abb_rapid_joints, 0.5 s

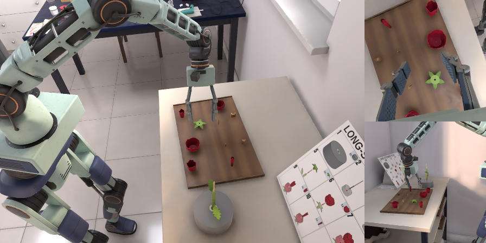R joints -27 56 20 80 -43 67 -37, 503 261 915, 8 -42 -91, -97 -22 1, 72. Torso joints 433. Base. Camera 624 -424 1629, -19 66 -73, 98 20 -8
MoveAbsJ [-27.2,56.3,20.4,79.9,-42.6,66.9,-37.5], vmax, fine, tool0;
g_MoveTo 72.1;
Set_torso [432.6];
Set_base [0.0,0.0,0.0];

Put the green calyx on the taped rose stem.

MoveAbsJ [-33.9,61.7,20.8,74.4,-44.0,67.4,-36.6], vmax, fine, tool0;
Set_base [-0.2,0.0,0.0];
